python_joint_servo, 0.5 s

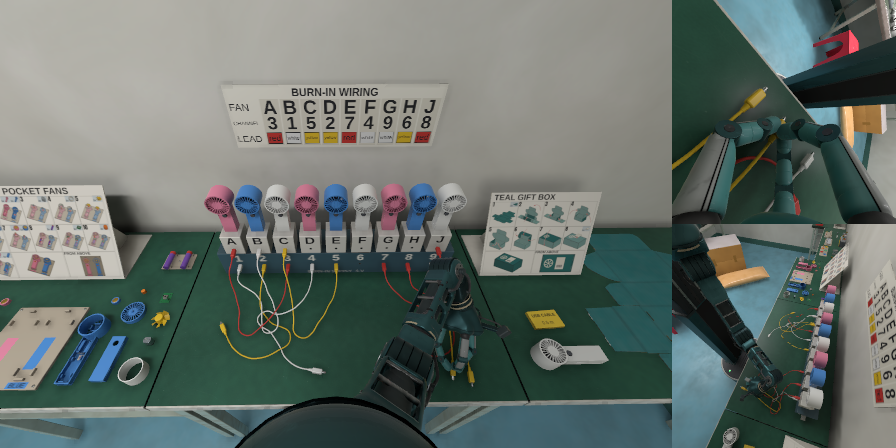R joints 33 34 60 -41 -100 -161, 327 -291 29, -73 16 -67, -15 91 38, 1, tips 0 -13 150, 0 0 143, -11 6 150. Torso joints 660. Base. Head 0 46. Camera 111 0 756, 70 0 -72, 0 -100 0
arm.servo_j([0.575, 0.586, 1.045, -0.711, -1.747, -2.810])
arm.gripper.move(0.001)
arm.move_thumb(0.000, -0.013, 0.150)
arm.move_index(0.000, 0.000, 0.143)
arm.move_middle(-0.011, 0.006, 0.150)
torso.move(0.660)
base.move(0.000, 0.000, 0.000)
head.move(0.001, 0.798)

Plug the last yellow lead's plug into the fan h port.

arm.servo_j([0.575, 0.584, 1.123, -0.721, -1.805, -2.861])
arm.move_thumb(0.000, 0.003, 0.141)
arm.move_index(-0.009, -0.005, 0.136)
arm.move_middle(0.010, -0.007, 0.135)
